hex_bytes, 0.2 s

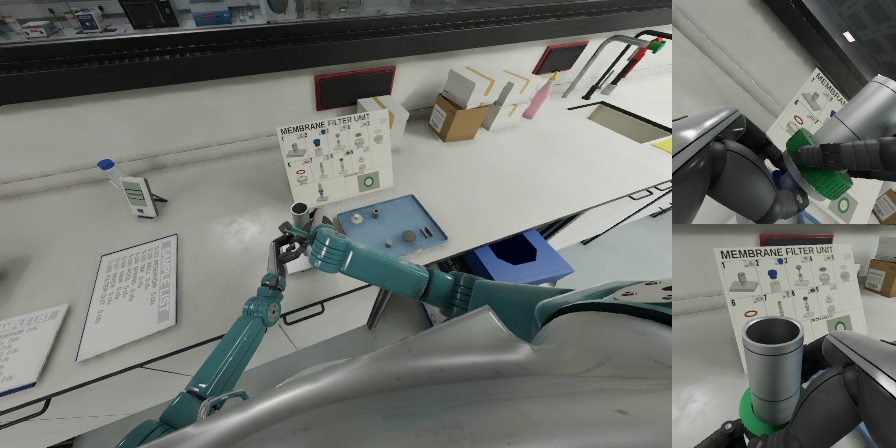R -89 500 380, -58 76 30, 44 -1 90, 62, tips 15 7 124, 22 84 125, 4 84 125. L -98 540 377, 76 2 65, 65 1 -76, 10, tips 15 -29 124, 15 -63 126, 7 -45 65. Base. Camera 652, 0 78 62, 100 0 0

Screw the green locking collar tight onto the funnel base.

7FE7EE80059B7F3AE0835800800800800800800800800800800800800800800800FFF800800800800800800800800800800800800
